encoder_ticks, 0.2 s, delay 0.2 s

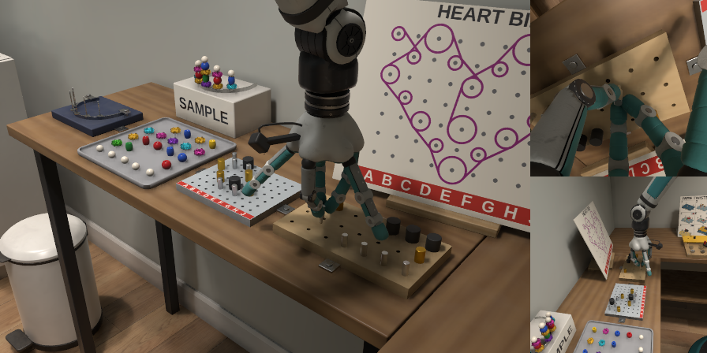R joints 14 49 95 0 36 -23, 610 -134 868, 0 0 -100, 99 17 0, 5, tips 0 -11 146, 108 -35 134, 7 8 147, -6 9 148, -106 -34 136. Torso joints 756. Base. Camera 53 -538 1280, 64 60 -47, 68 -73 -1
2204,2608,3125,2048,2455,1783,5,0,-11,146,108,-35,134,7,8,147,-6,9,148,-106,-34,136,756,0,0,2048

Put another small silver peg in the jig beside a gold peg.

2117,2609,3091,2047,2489,1870,0,0,-7,144,101,-33,138,5,6,145,-4,5,146,-107,-35,135,756,0,0,2048
